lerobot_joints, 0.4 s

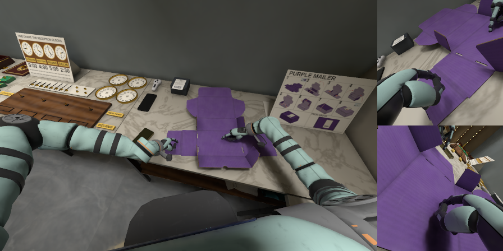R joints 8 44 -7 92 100 -79 -38, 412 -320 6, 4 5 -100, 47 88 6, 0, tips 27 65 79, 24 92 102, 5 34 54. L joints 77 41 -104 115 35 -55 125, 379 13 45, -14 -25 -96, -94 34 5, 0, tips 28 -65 79, 24 -93 102, 5 -34 54. Torso joints 295. Base. Head -10 49. Camera 102 -12 615, 59 -11 -80, -17 -99 1
{"right_j1.pos": 8.2, "right_j2.pos": 43.8, "right_j3.pos": -6.8, "right_j4.pos": 92.2, "right_j5.pos": 100.1, "right_j6.pos": -79.0, "right_j7.pos": -37.7, "right_grip.pos": 0, "right_thumb_x.pos": 27.4, "right_thumb_y.pos": 65.4, "right_thumb_z.pos": 79.5, "right_index_x.pos": 24.0, "right_index_y.pos": 91.8, "right_index_z.pos": 102.2, "right_middle_x.pos": 5.0, "right_middle_y.pos": 34.2, "right_middle_z.pos": 54.0, "left_j1.pos": 76.8, "left_j2.pos": 40.6, "left_j3.pos": -104.3, "left_j4.pos": 115.0, "left_j5.pos": 35.2, "left_j6.pos": -55.2, "left_j7.pos": 124.8, "left_grip.pos": 0, "left_thumb_x.pos": 27.6, "left_thumb_y.pos": -65.4, "left_thumb_z.pos": 79.0, "left_index_x.pos": 24.0, "left_index_y.pos": -92.6, "left_index_z.pos": 102.1, "left_middle_x.pos": 4.5, "left_middle_y.pos": -34.0, "left_middle_z.pos": 53.9, "t1.pos": 294.7, "forward.pos": 0.0, "left.pos": 0.0, "turn_left.pos": 0.0, "pan.pos": -9.8, "tilt.pos": 49.2}

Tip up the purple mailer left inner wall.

{"right_j1.pos": 8.9, "right_j2.pos": 43.6, "right_j3.pos": -8.5, "right_j4.pos": 91.6, "right_j5.pos": 96.7, "right_j6.pos": -79.1, "right_j7.pos": -36.2, "right_grip.pos": 0, "right_thumb_x.pos": 28.0, "right_thumb_y.pos": 65.6, "right_thumb_z.pos": 80.0, "right_index_x.pos": 21.5, "right_index_y.pos": 75.3, "right_index_z.pos": 106.4, "right_middle_x.pos": 5.0, "right_middle_y.pos": 34.3, "right_middle_z.pos": 54.0, "left_j1.pos": 86.4, "left_j2.pos": 39.1, "left_j3.pos": -110.3, "left_j4.pos": 110.9, "left_j5.pos": 55.6, "left_j6.pos": -66.0, "left_j7.pos": 122.7, "left_grip.pos": 0, "left_thumb_x.pos": 27.7, "left_thumb_y.pos": -65.3, "left_thumb_z.pos": 79.0, "left_index_x.pos": 23.9, "left_index_y.pos": -92.6, "left_index_z.pos": 102.2, "left_middle_x.pos": 4.5, "left_middle_y.pos": -34.0, "left_middle_z.pos": 53.8, "t1.pos": 293.6, "forward.pos": 0.0, "left.pos": 0.0, "turn_left.pos": 0.0, "pan.pos": -9.8, "tilt.pos": 49.2}
